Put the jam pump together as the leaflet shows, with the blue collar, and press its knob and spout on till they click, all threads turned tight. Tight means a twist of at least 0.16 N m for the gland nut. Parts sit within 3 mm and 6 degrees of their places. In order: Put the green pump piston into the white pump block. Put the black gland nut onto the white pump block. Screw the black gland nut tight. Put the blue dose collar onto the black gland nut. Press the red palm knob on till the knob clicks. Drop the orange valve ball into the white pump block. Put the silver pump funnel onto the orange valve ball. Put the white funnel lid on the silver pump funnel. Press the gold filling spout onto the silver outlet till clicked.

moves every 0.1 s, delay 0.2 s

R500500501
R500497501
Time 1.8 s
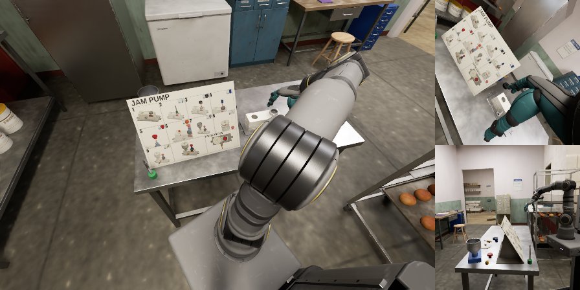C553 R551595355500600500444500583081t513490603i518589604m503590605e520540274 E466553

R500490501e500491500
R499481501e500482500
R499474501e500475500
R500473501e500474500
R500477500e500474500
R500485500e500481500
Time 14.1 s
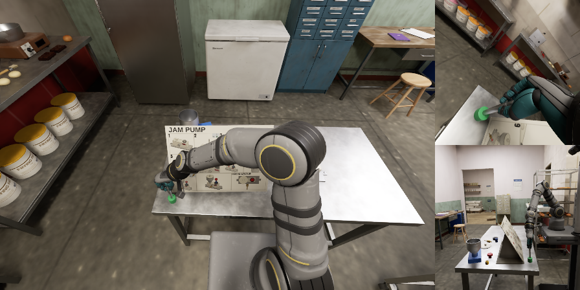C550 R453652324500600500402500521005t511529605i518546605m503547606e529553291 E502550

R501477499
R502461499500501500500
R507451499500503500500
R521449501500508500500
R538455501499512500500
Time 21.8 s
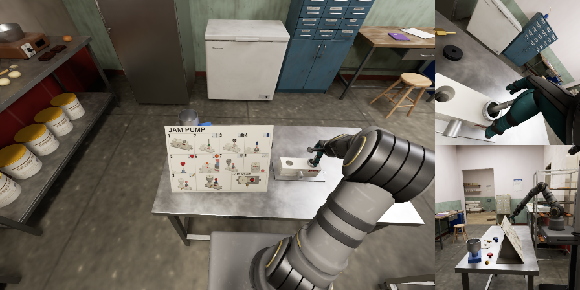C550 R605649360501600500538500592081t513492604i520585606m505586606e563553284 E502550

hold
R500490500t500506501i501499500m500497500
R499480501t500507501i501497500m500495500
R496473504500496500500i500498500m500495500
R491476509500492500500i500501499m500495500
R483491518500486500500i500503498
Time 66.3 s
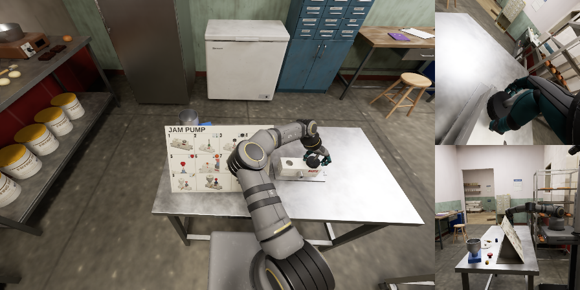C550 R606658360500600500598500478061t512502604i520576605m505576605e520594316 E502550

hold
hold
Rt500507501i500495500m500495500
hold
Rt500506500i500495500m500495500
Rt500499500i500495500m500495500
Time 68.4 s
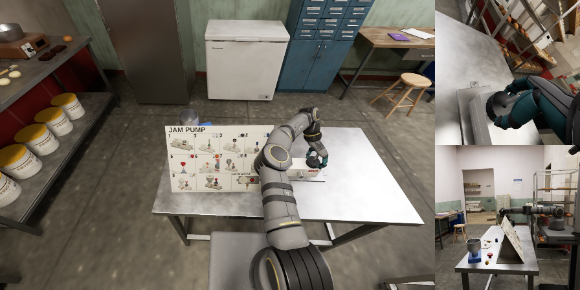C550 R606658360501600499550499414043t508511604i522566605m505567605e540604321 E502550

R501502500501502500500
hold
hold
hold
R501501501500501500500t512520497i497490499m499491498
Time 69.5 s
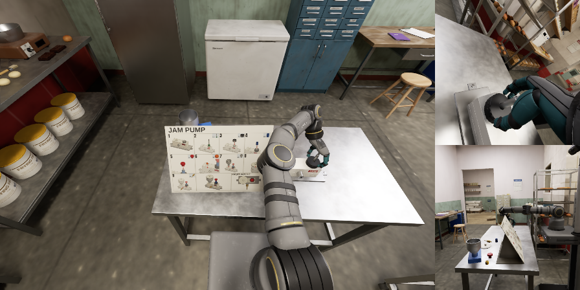C550 R606654360501600499548498412047t508509604i521568605m505569605e542603321 E502550

R500462499500498500500t503492500i499509500m500509500e498486498
R500458496500494500500t503494500m500506500e491481497
R500455493500489500500t503497500e483478496
R499457491500487500500
R499463491500487500500t501500500
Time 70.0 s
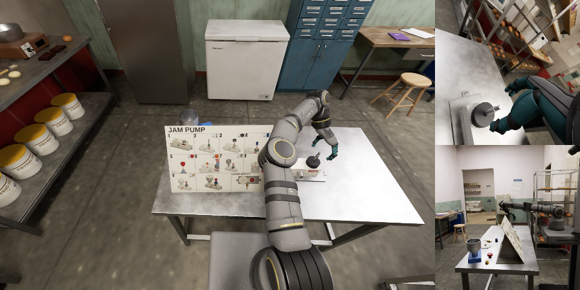C550 R606637359501600499551499414064t511501604i520577605m505577606e541596320 E502550

R500474494500490500500
R500483496499493500500
R501491498499496500500
hold
hold
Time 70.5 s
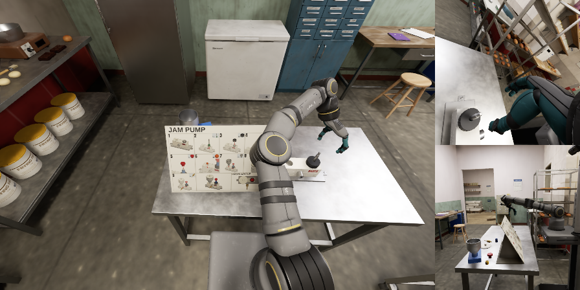C550 R606624357501600499564499423064t512501604i520578605m505577606e534588318 E502550

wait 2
R502501498500499501500
R508504495500498504500
R515507490501495509500e512490498
R523512485501492514500e520483495
R527516481502487518500e525476492
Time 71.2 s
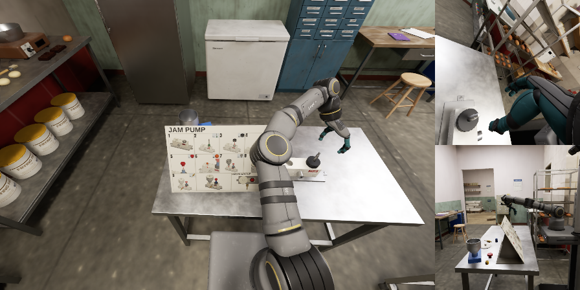C550 R607625356499600499566500425064t512501604i520578605m505577606e534587318 E502550

R529518479504482521500e530471487
R527519478507476522500e533466482
R522517481509471522500e534463475
R515511487512465519500e533461469
R509502495515460515500e530459463
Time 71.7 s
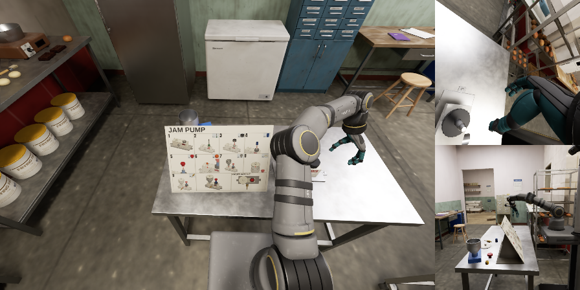C550 R618632347470595500579525444064t512501604i520578605m505577606e545577314 E502550

R504491502518456509500e525459457
R499479509519453502500e518461453
R496467514520452495500e511464451
R493457518519453488500e504468452
R491450518517456483500e497472454
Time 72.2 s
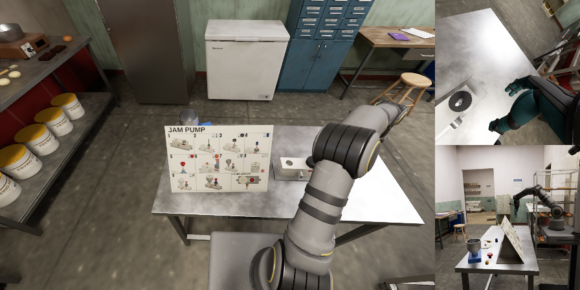C550 R620630347455589496589545509064t512501604i520578605m505577606e558560298 E502550

R490448517514460479500e492476459
R489449515511465478500e489481464
R489455513508472479500e489486471
R491464510506479482500e490490478
R493475506504486487500
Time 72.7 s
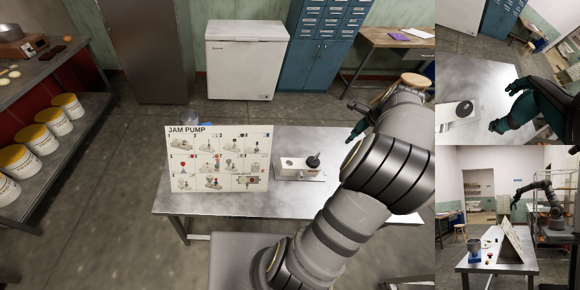C550 R617609354485599497571513569064t512501604i520578605m505577606e557548279 E502550

R496487503502492493500
hold
R500499501
hold
hold
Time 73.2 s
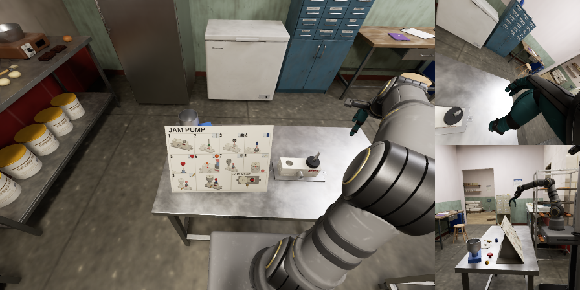C550 R615601356500600500560500580064t512501604i520578605m505577606e554545272 E502550

hold
B499502499
B497506496
B495512493
B492519490
B490525487
B487531483
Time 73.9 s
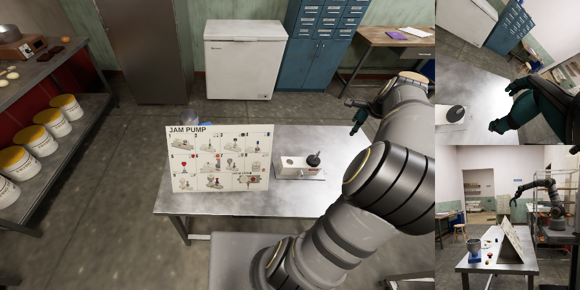C550 R615601356500600500560500580064t512501604i520578605m505577606e554545273 E502550

B485537480
B483542477
B481547475
B479552472
B478556470
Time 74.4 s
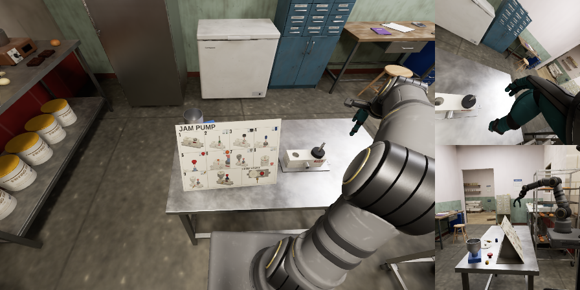C550 R615601356500600500560500580064t512501604i520578605m505577606e556545273 E502550

B477559468
B476562467
B474565466
B474567464
B474568463
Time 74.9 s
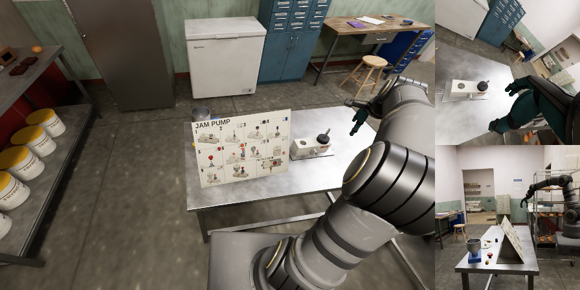C550 R615601356500600500560500580064t512501604i520578605m505577606e556545274 E502550

B473569463
B473569463
B473568464
B474567464
B474565465
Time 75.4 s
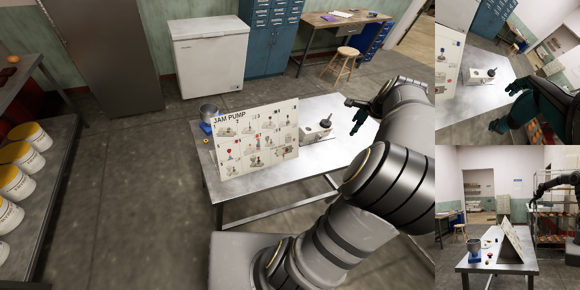C550 R615601356500600500560500580064t512501604i520578605m505577606e557545274 E502550

B475563466
B477560468
B478556470
B479552472
B481548474
